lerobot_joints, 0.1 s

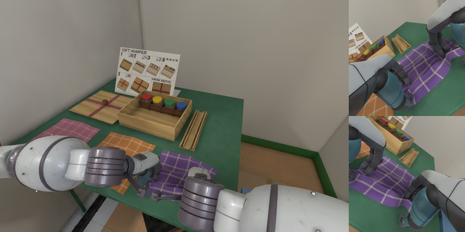R joints 131 59 -114 136 -141 70 -90, 608 -177 821, 3 0 -100, 100 0 3, 51, tips 21 22 153, 29 94 154, 6 93 155. L joints 94 35 -73 129 33 -93 72, 619 -12 821, 3 -1 -100, -98 17 -3, 28, tips 22 -36 151, 30 -83 153, 6 -87 153. Torso joints 338. Base. Camera 312 -190 1376, 77 22 -60, 29 -96 1
{"right_j1.pos": 130.8, "right_j2.pos": 59.2, "right_j3.pos": -114.5, "right_j4.pos": 136.3, "right_j5.pos": -140.9, "right_j6.pos": 70.4, "right_j7.pos": -90.0, "right_grip.pos": 43, "right_thumb_x.pos": 21.3, "right_thumb_y.pos": 22.3, "right_thumb_z.pos": 152.9, "right_index_x.pos": 29.5, "right_index_y.pos": 93.5, "right_index_z.pos": 154.2, "right_middle_x.pos": 5.8, "right_middle_y.pos": 93.4, "right_middle_z.pos": 154.5, "left_j1.pos": 93.7, "left_j2.pos": 35.4, "left_j3.pos": -73.2, "left_j4.pos": 128.8, "left_j5.pos": 32.6, "left_j6.pos": -92.9, "left_j7.pos": 72.0, "left_grip.pos": 24, "left_thumb_x.pos": 22.5, "left_thumb_y.pos": -36.4, "left_thumb_z.pos": 151.0, "left_index_x.pos": 29.8, "left_index_y.pos": -82.8, "left_index_z.pos": 153.1, "left_middle_x.pos": 5.7, "left_middle_y.pos": -87.2, "left_middle_z.pos": 153.0, "t1.pos": 338.0, "forward.pos": 0.0, "left.pos": 0.0, "turn_left.pos": 0.0}

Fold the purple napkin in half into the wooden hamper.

{"right_j1.pos": 130.7, "right_j2.pos": 59.2, "right_j3.pos": -114.4, "right_j4.pos": 136.7, "right_j5.pos": -141.0, "right_j6.pos": 70.7, "right_j7.pos": -89.8, "right_grip.pos": 43, "right_thumb_x.pos": 21.3, "right_thumb_y.pos": 21.8, "right_thumb_z.pos": 153.2, "right_index_x.pos": 30.2, "right_index_y.pos": 93.8, "right_index_z.pos": 154.3, "right_middle_x.pos": 5.9, "right_middle_y.pos": 92.8, "right_middle_z.pos": 154.7, "left_j1.pos": 93.5, "left_j2.pos": 35.5, "left_j3.pos": -73.2, "left_j4.pos": 129.3, "left_j5.pos": 32.5, "left_j6.pos": -93.1, "left_j7.pos": 72.1, "left_grip.pos": 15, "left_thumb_x.pos": 22.9, "left_thumb_y.pos": -41.2, "left_thumb_z.pos": 150.5, "left_index_x.pos": 29.8, "left_index_y.pos": -78.3, "left_index_z.pos": 151.9, "left_middle_x.pos": 5.7, "left_middle_y.pos": -83.0, "left_middle_z.pos": 152.8, "t1.pos": 338.0, "forward.pos": 0.2, "left.pos": 0.0, "turn_left.pos": 0.0}
